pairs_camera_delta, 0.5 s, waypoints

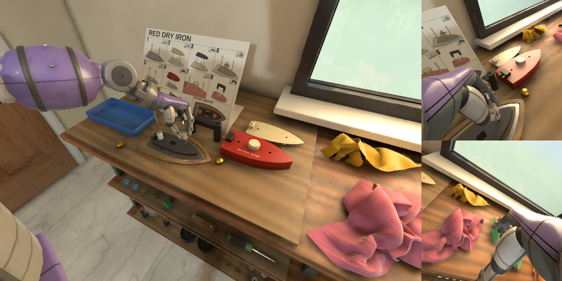R 382 141 199, 0 73 68, 65 -52 55, 96, tips 15 -12 123, 21 106 124, 4 106 125, -13 107 122. L -78 -22 553, 21 85 48, -74 46 -49, 10, tips 16 -34 125, 23 -57 125, 6 -60 126, -10 -41 60. Base. Head 41 43. Camera 457, 0 -73 -68

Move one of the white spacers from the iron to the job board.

R: position x=+0 y=+0 z=+0 | L: position x=+0 y=-48 z=-47 rotation rx=-0.1 ry=+0.0 rz=+0.0 grip=-10 thumb thumb_x=-1 thumb_y=-12 thumb_z=-4 index index_x=-1 index_y=+5 index_z=-1 middle middle_x=+0 middle_y=+8 middle_z=-4 ring ring_x=+0 ring_y=-1 ring_z=-3 | base forward=+0 left=+0 turn_left=+0.0 | head pan=-0.1 tilt=+0.0
